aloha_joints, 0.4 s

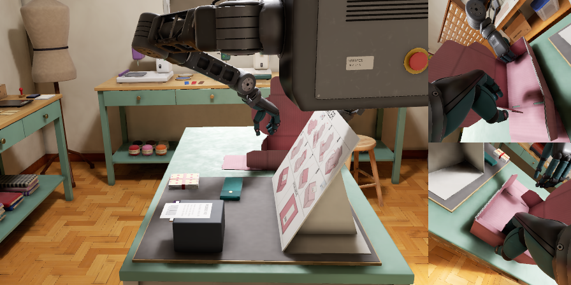R joints 47 33 -68 82 71 -64 -42, 517 -119 847, -3 -23 -97, 14 96 -24, 4, tips 14 40 122, 18 59 124, 4 59 123, -13 59 120. L joints 87 43 -115 98 74 -23 -15, 560 116 935, 28 9 -96, -29 96 0, 33, tips 15 -23 124, 21 -71 125, 4 -71 126, -12 -72 122. Torso joints 441. Base. Camera -870 338 1362, 95 -3 -31, -4 -100 -3
[1.518, 0.752, -2.015, 1.717, 1.295, -0.409, -0.253, 0.35, 0.015, -0.023, 0.124, 0.021, -0.071, 0.125, 0.004, -0.071, 0.126, -0.012, -0.072, 0.122, 0.824, 0.577, -1.182, 1.439, 1.239, -1.109, -0.725, 0.04, 0.014, 0.040, 0.122, 0.018, 0.059, 0.124, 0.004, 0.059, 0.123, -0.013, 0.059, 0.120, 0.441, 0.000, 0.000, 0.000]

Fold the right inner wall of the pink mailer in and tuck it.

[1.532, 0.713, -2.053, 1.654, 1.477, -0.350, -0.645, 0.36, 0.015, -0.022, 0.125, 0.021, -0.071, 0.126, 0.004, -0.072, 0.126, -0.013, -0.072, 0.122, 0.821, 0.576, -1.184, 1.435, 1.237, -1.106, -0.725, 0.00, 0.017, 0.066, 0.110, 0.020, 0.040, 0.116, 0.005, 0.049, 0.118, -0.013, 0.058, 0.120, 0.442, 0.000, 0.000, 0.000]
